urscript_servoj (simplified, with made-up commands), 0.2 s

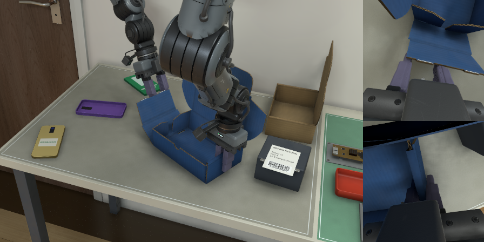R joints -18 2 -35 71 15 -53 10, 173 -73 830, 0 0 -100, 23 -97 0, 13. L joints -17 48 -50 88 -19 -10 2, 138 233 884, 10 -45 -89, -96 -29 4, 40. Torso joints 762. Base. Camera -357 -735 1540, 42 71 -57, 87 -49 3
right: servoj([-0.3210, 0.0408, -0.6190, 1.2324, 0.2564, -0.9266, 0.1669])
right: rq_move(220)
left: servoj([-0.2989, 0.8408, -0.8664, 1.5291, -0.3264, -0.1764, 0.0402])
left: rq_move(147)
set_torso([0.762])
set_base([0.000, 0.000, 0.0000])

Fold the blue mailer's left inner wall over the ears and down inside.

right: servoj([-0.3216, 0.0395, -0.6178, 1.2309, 0.2543, -0.9250, 0.1682])
right: rq_move(230)
left: servoj([-0.3289, 0.8245, -0.8298, 1.5783, -0.3361, -0.2481, 0.1717])
set_base([0.000, 0.000, -0.0001])
